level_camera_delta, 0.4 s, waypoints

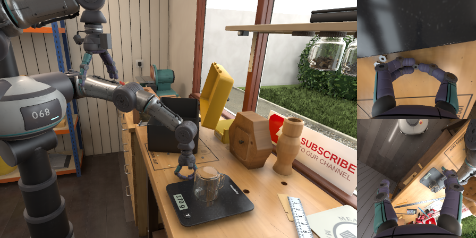R -183 104 510, 0 100 0, 46 0 89, 83, tips 0 -50 96, 8 49 97, -8 49 97. L 43 463 613, 6 99 -9, -100 5 -8, 5, tips 0 8 84, 8 -7 84, -8 -8 85. Camera 462, 1 37 93, 100 -3 0

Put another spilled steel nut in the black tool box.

R500500500 L495468523500499500499t500499500i500500500m500500499
